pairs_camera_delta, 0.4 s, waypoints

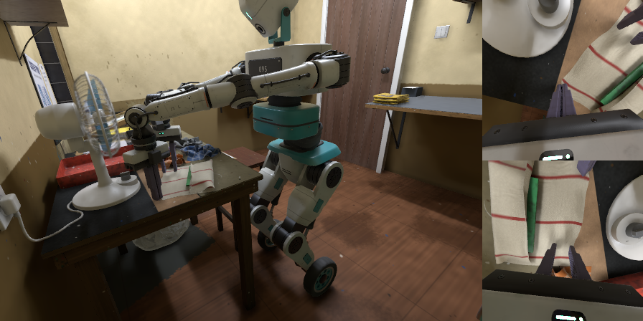R -284 32 909, 6 92 38, -99 11 -12, 32. L -273 113 744, 6 92 38, 53 -36 77, 2. Base. Camera 1134, -6 -92 -38

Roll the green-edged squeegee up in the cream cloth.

R: position x=-3 y=+6 z=+3 rotation rx=+0.1 ry=+0.0 rz=-0.1 | L: position x=+0 y=+1 z=+0 grip=+1 | base forward=+0 left=+0 turn_left=+0.0
